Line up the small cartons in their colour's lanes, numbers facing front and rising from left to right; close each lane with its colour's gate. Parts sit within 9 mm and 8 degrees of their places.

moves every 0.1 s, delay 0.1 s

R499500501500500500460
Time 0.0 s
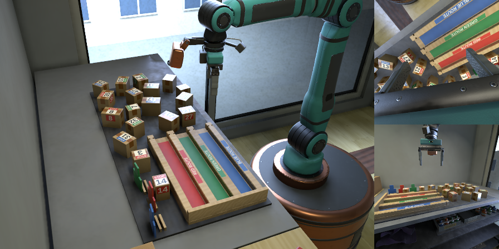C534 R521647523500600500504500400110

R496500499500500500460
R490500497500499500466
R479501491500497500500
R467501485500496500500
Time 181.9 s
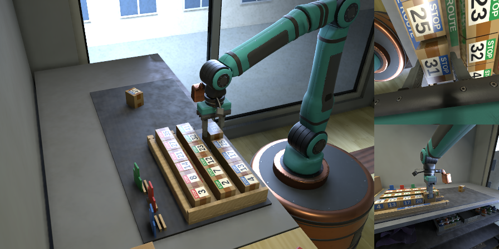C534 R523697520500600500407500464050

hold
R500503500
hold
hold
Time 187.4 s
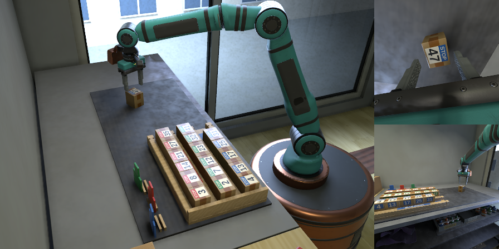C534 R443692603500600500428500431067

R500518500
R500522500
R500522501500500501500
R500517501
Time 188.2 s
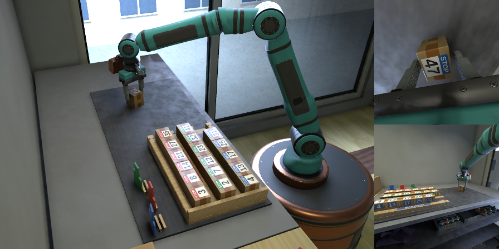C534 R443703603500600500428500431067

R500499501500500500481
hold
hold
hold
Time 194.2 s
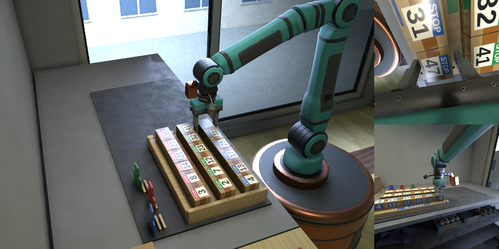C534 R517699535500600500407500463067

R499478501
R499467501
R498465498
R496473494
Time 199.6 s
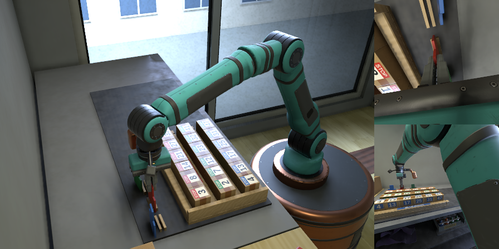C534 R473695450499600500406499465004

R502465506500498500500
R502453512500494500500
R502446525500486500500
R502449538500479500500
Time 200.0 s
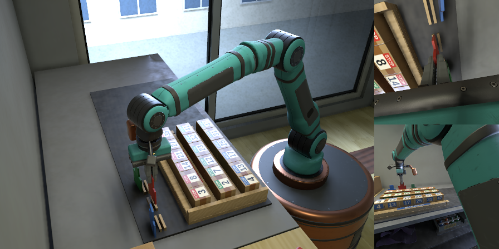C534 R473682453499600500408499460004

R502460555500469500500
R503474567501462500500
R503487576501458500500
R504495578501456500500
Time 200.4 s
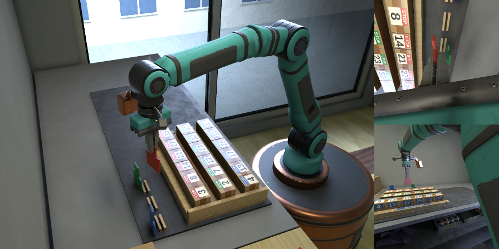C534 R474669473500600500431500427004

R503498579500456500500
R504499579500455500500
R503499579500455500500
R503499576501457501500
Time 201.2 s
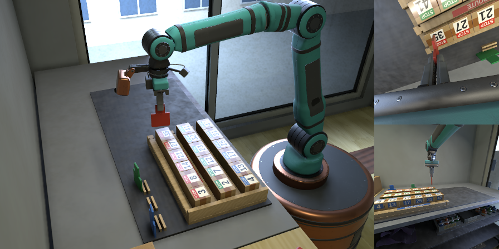C534 R477668525500600500527500404004

R500501513
R500503506
R500511502
R500520501
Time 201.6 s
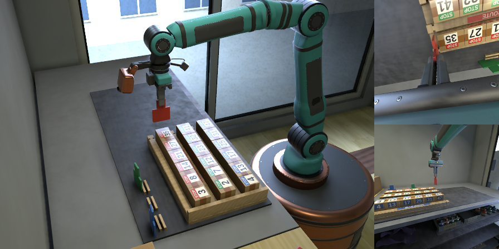C534 R477669529499600500536500407004

R500530501
R500535501
R500531501
R500522500
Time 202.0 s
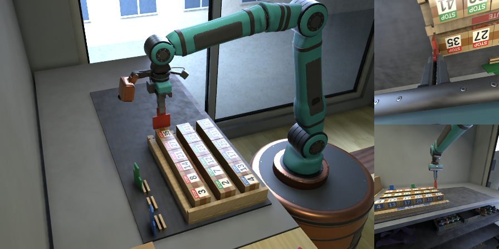C534 R477680529499600500536500407004

R500511500
hold
hold
hold
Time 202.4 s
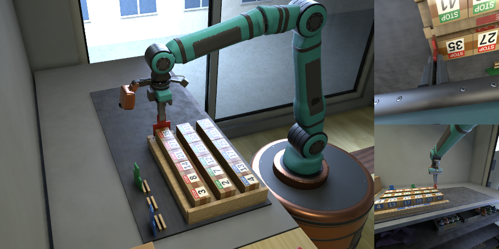C534 R477684529499600500536500407004

hold
hold
R499500501
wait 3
R499501502
R498503502500499500500
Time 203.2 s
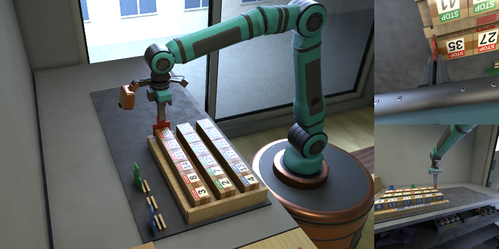C534 R477684529499600500536500407004

R498505502
R499506501
R500506501
R500506501
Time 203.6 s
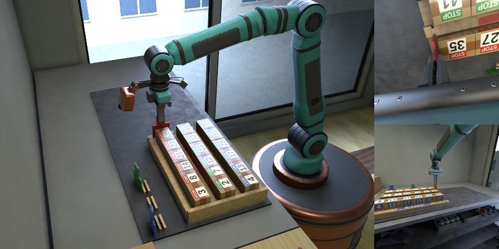C534 R476686530500600500536500407004

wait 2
R500502500
R500500500
R500498501
hold
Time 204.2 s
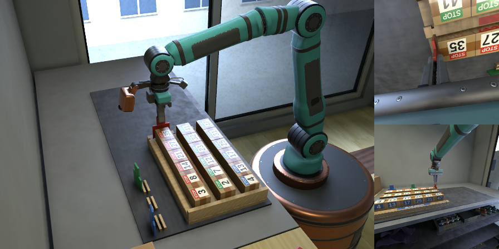C534 R476686529500600501536501407004

R500498501
hold
hold
hold
hold
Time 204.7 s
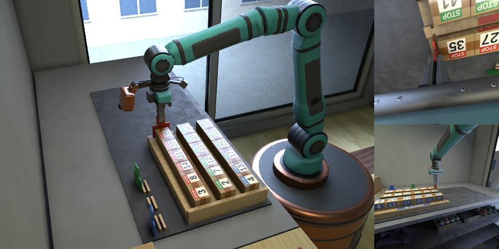C534 R476686529499600500536500407004

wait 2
R500502500
R500504500
R500505501
hold
R500501501
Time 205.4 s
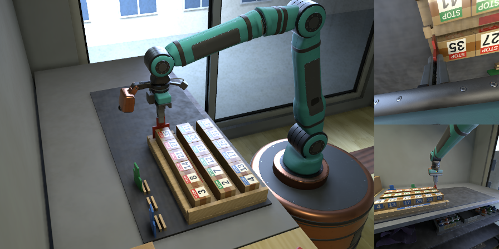C534 R476687529499600500536500407004

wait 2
R500504501
R500507501
R500511501
R500511501
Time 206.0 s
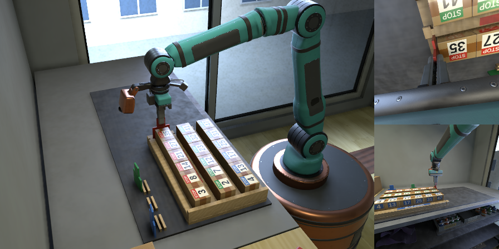C534 R476689529499600500536500407004

R500510501
R500507501
hold
hold
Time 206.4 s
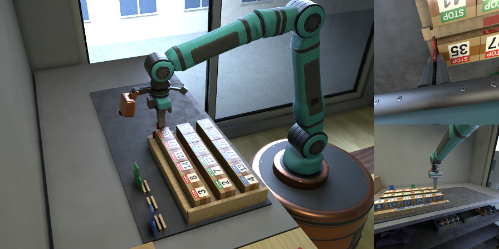C534 R476692529499600500536500407004

R500501501500501500520
hold
hold
hold
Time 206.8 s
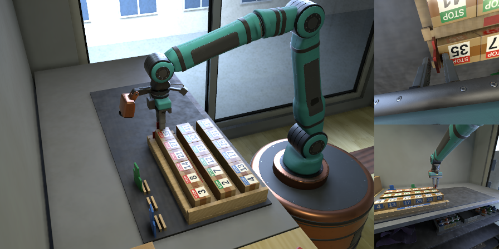C534 R476692529499600500536501407024

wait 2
R500498501
R500493501
R500486501
R500479501
R500476501
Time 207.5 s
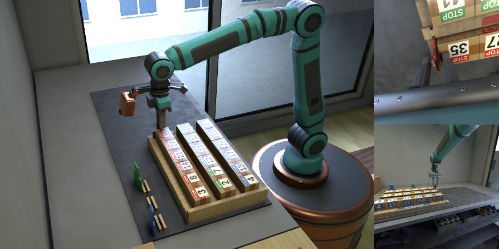C534 R476689529499600500536501407024

R500481500
R499489498500502500507
R497497490500507499500
R494499480500515499500
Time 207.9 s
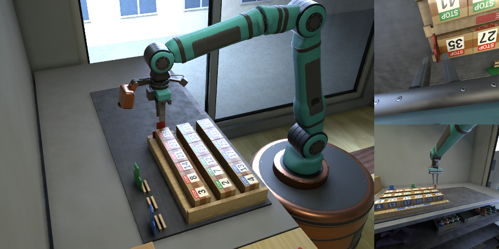C534 R476683529499600500534501406031

R490500466500525500500
R487500455500534500500
R484500444499542500500
R482501437499547500500
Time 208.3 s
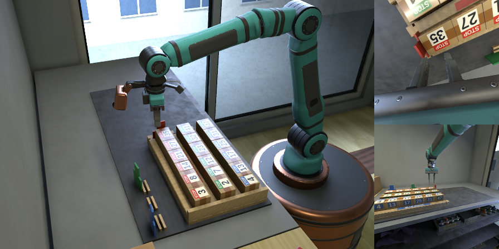C534 R472683515500600501501501400031

R481500434500550500500
R481500433500550500500
R482500436500548500500
R484500441499544500500
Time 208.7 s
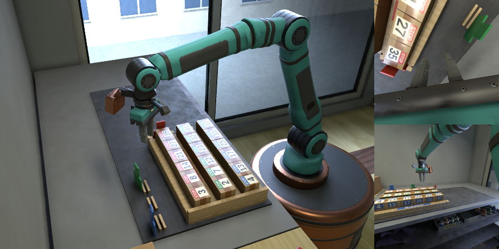C534 R465683491500600501443501418031

R487500452499537500500
R490501463499528500500
R494503478500518500500
R497506488500509500500
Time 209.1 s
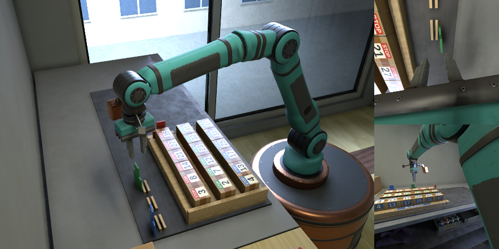C534 R460684474500600500413500451031

hold
R501502500499501500500
R501500501
hold
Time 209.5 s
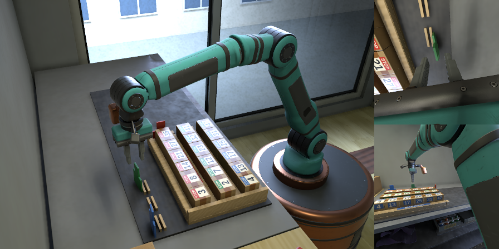C534 R459685472500600500410500456031

hold
hold
hold
R501498501
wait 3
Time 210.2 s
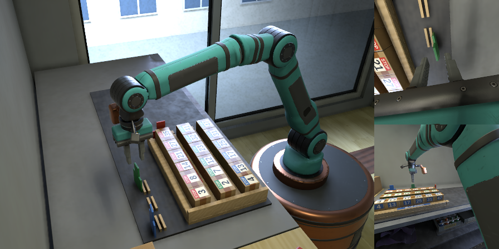C534 R459685472500600500410500456031

R502504501
R502509501
R502518501
R501523501
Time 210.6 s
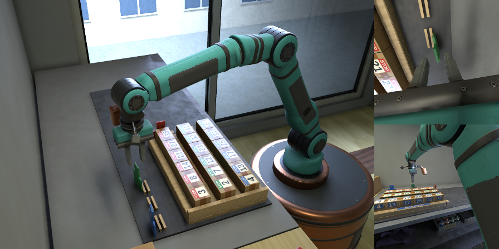C534 R460688472500600500410500456031

R501522501
R501516501501500501500
R501508502
hold
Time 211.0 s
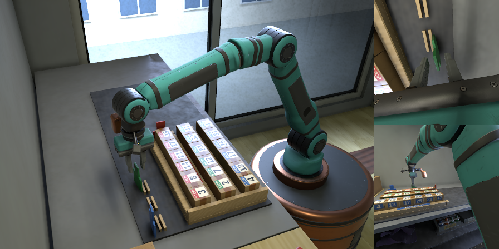C534 R460695472500600501410500456031

hold
R501498501500500500469
hold
hold
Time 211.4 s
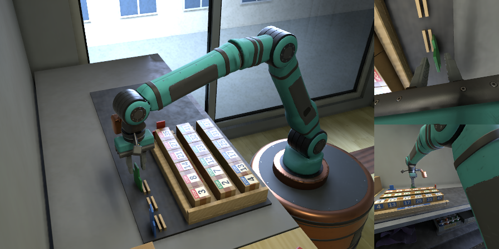C534 R460695472500600501410500456010

hold
hold
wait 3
R501491501
R501482501
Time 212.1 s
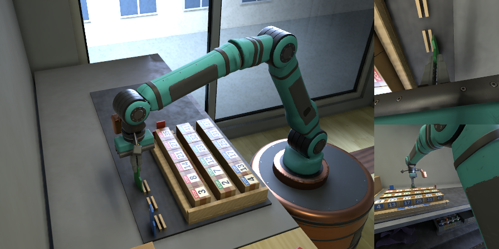C534 R460695472500600501410500456004

R503465504499498500500
R505452510499494500500
R512442522500486500500
R519442534500478500500
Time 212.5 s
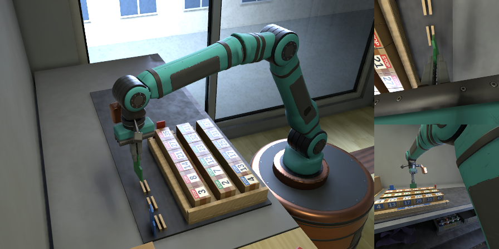C534 R461680475500600500414500449004

R527452549500469500500
R533466561500462500500
R536481569500457500500
R538492571500454500500
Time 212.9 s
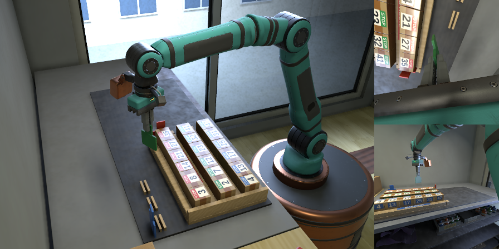C534 R473666495500600500445500417004

R538498572501454500500
R538499571501454500500
R536499568501456500500
R534499563500459500500
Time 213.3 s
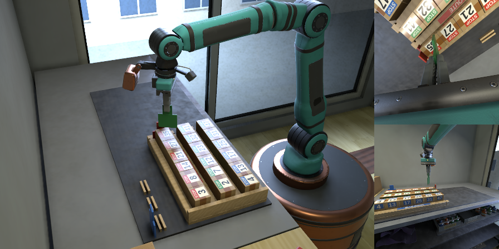C534 R486665521500600500500500400004

R527500551500467500500
R520500538500475500500
R511503523501485499500
R505508512501493499500
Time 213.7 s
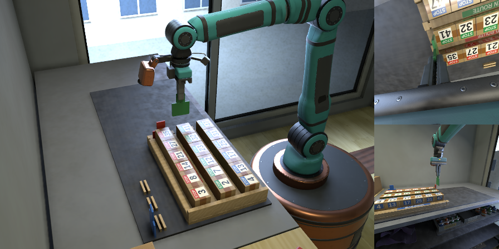C534 R495666536499600500534500406004

R501518504
R499529501500499500500
R499537501
R499540501
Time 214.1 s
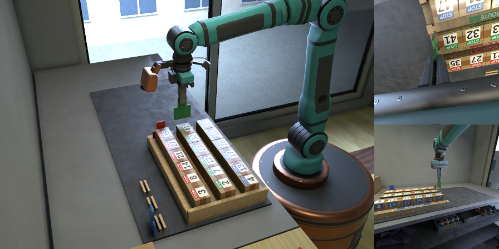C534 R495675537500600501536501407004

R499533501
R499523501
R500512501
hold
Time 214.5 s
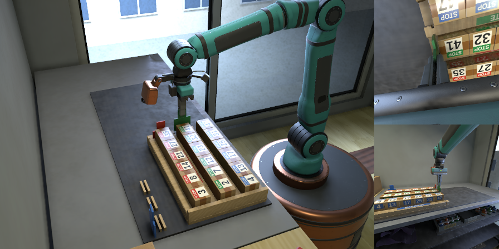C534 R495684537500600501536501407004

hold
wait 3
R499501501
R498501501
hold
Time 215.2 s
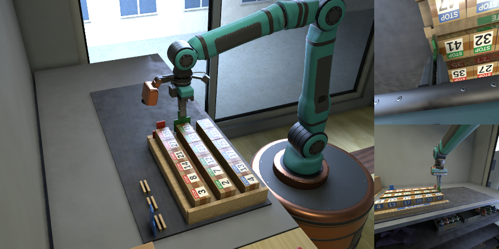C534 R495685537500600500536501407004

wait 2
R499501500
R499503500
R499504500
R499505500
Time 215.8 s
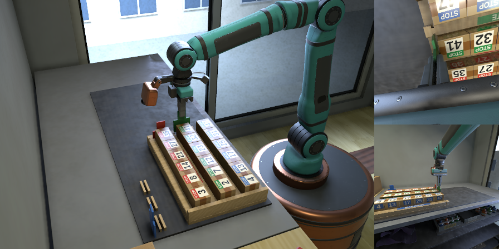C534 R495685536500600501536501407004

R499505501
R499506501
hold
hold
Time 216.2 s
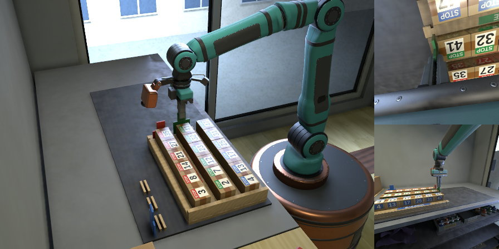C534 R495687536500600500536500407004

hold
R500504501
R500507501
R500511501
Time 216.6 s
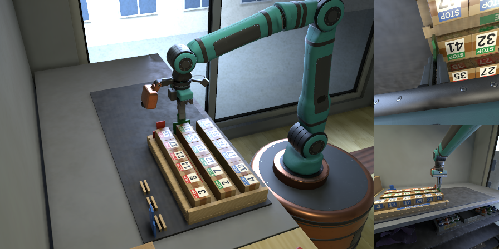C534 R495689536500600500536501407004

R499512501
R499510501
R499507501
hold
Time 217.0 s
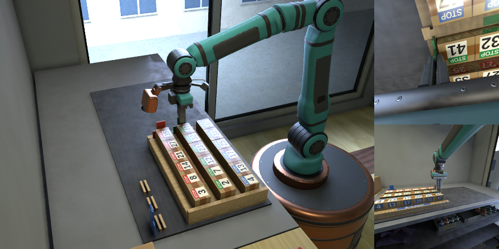C534 R495692536500600500536500407004

R500502501
hold
hold
R500502501500500499520
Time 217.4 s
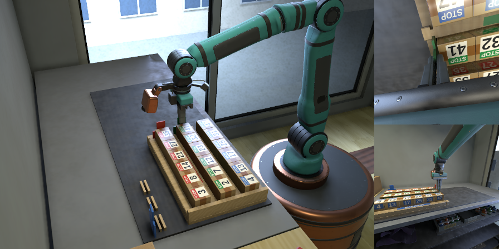C534 R495692536499600500536500407004

hold
hold
R499500501
hold
hold
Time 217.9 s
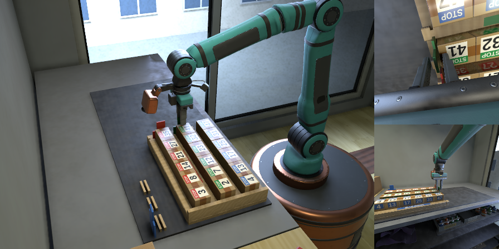C534 R495692536500600500536500407024

R500496500
R500489500
R500481501
R499476501
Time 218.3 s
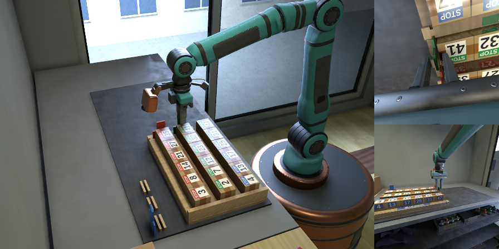C534 R495689536500600500536500407024

R499478500
R499486498500501500500
R498495492500504500507
R496499481500509500500
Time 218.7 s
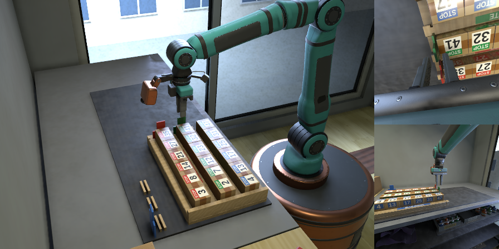C534 R495683535500600500535500406031

R493501466500516500500
R490501450500522500500
R488501438499527500500
R487500430499531500500
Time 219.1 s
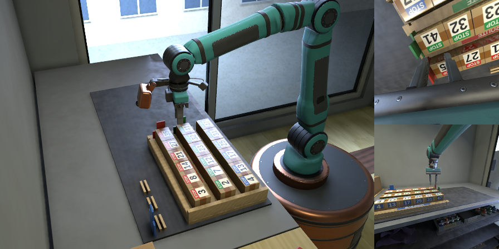C534 R491683519500600501510501401031

R486500427499532500500
R486500425500533500500
R486500425500533500500
R486500425499533500500
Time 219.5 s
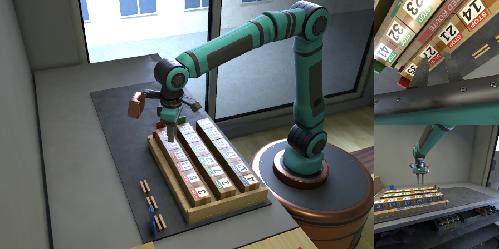C534 R486683491500600501469501405031

R486500426499533500500
R487500426499533500500
R487500425499534500500
R487500425499534500500
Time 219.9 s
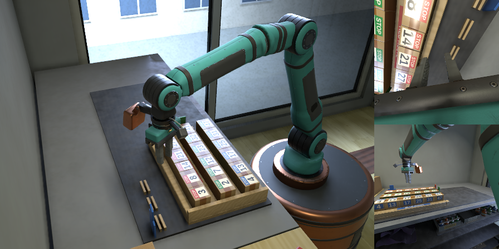C534 R481683464500600500433500426031

R487500427499533500500
R487500430500531500500
R489500438499527500500
R491500449499522500500
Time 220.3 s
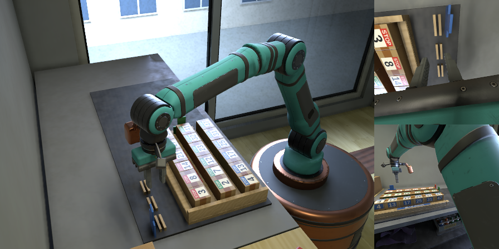C534 R476683437500600501409500458031

R494501466499516500500
R497504480499509500500
R500506492499504500500
hold
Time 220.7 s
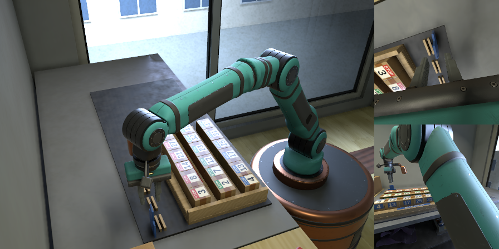C534 R474685428500600500404500472031

hold
R500499501500500500500
hold
hold
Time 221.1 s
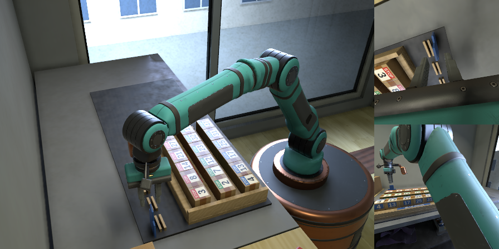C534 R474685427500600500404500472031

hold
R501501501
R502506501
R503512501
R503518501
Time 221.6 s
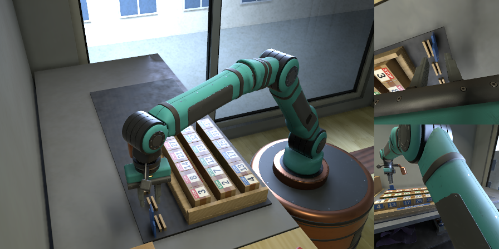C534 R474687428500600500404500472031

R502522501
R501519501
R501513501
hold
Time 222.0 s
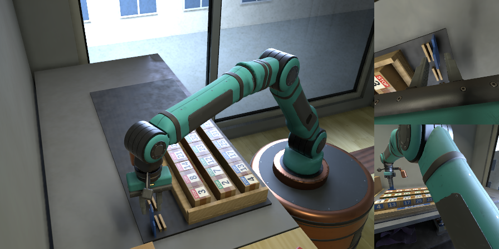C534 R475695427500600500404500472031

R501501501
hold
R501499501500500500469
hold
